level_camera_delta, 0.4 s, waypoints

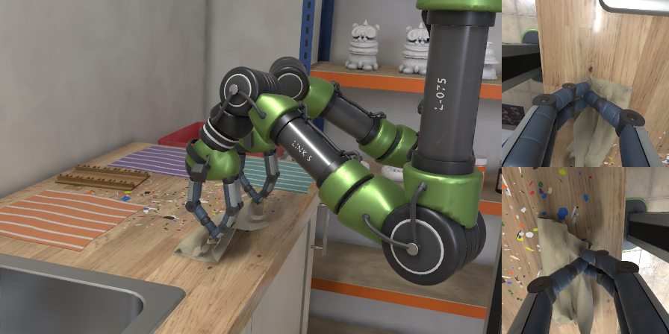R 30 359 1096, 10 99 -3, 95 -10 -29, 0, tips 0 -6 146, 12 3 147, -12 4 147. L -40 358 902, 9 100 -3, -95 10 30, 0, tips 0 6 145, 12 -3 147, -12 -3 147. Base. Camera 1330, 1 27 96, 100 -5 0

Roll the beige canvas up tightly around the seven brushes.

R500500500t500518490i500486493m500485492 L500500500t500483491i500514493m500513493
